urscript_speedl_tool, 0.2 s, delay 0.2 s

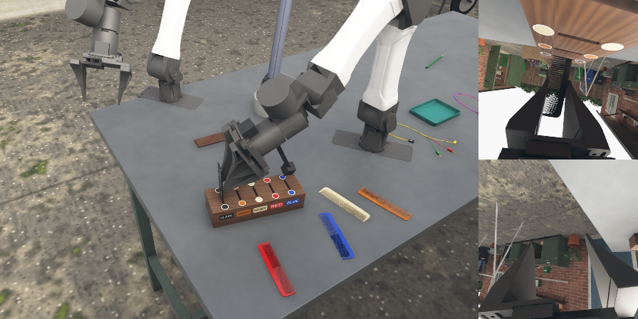R -322 481 811, -10 79 -61, 97 21 12, 75. L -20 526 568, -82 52 -25, 30 2 -95, 27. Camera 612, 1 63 77, 100 -1 0

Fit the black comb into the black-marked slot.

speedl(in_tool([0.000, 0.000, 0.000, 0.00, 0.00, 0.00]), a=5) # right
rq_move(0) # right
speedl(in_tool([0.000, 0.000, 0.000, 0.00, 0.00, 0.00]), a=5) # left
rq_move(86) # left
